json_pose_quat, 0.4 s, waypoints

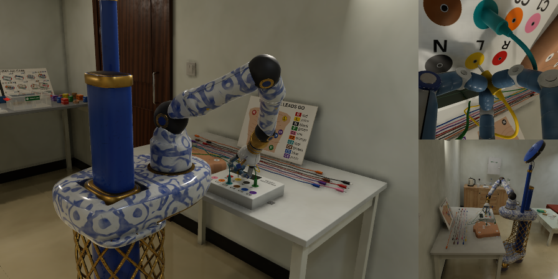R 407 -14 80, 15 56 -81, 22 78 58, 8, tips 0 -10 130, 13 6 133, -11 4 133. Base. Camera -685 -889 614, 69 67 -28, 70 -72 3
{"arm": {"position": [0.407, -0.014, 0.080], "rotation": [0.038, 0.127, 0.944, 0.303], "gripper": 0.008, "thumb": [0.000, -0.010, 0.130], "index": [0.013, 0.006, 0.133], "middle": [-0.011, 0.004, 0.133]}, "base": [0.000, 0.000, 0.000]}

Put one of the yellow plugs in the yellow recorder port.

{"arm": {"position": [0.406, -0.015, 0.072], "gripper": 0.000, "thumb": [0.000, -0.009, 0.130], "index": [0.006, 0.003, 0.128], "middle": [-0.004, 0.003, 0.129]}}
